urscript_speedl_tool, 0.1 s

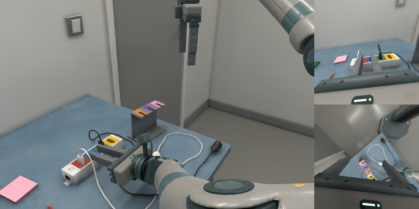R 99 264 842, 0 100 0, 12 0 -99, 128. L -186 495 612, -82 17 55, 56 0 83, 28. Camera 577, 0 48 88, 100 0 0

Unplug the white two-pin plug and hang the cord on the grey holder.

speedl(in_tool([0.000, 0.000, 0.000, 0.00, 0.00, 0.00]), a=5) # right
rq_move(0) # right
speedl(in_tool([-0.024, -0.063, 0.010, 0.00, 0.00, 0.00]), a=5) # left
rq_move(199) # left
